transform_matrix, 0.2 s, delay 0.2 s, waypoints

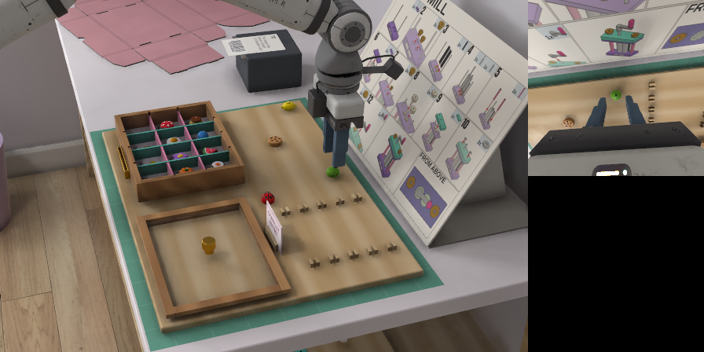R 761 -7 58, -2 0 -100, -6 -100 0, 35. Base. Camera 281 -1076 795, 26 79 -56, 95 -32 -1
matrix: 0.998 -0.063 -0.020 0.761 -0.063 -0.998 0.003 -0.007 -0.020 -0.002 -1.000 0.058; gripper: 0.035
base: 0.000 0.000 0.000

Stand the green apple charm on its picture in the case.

matrix: 0.998 -0.063 -0.014 0.762 -0.063 -0.998 0.002 -0.006 -0.014 -0.002 -1.000 0.054
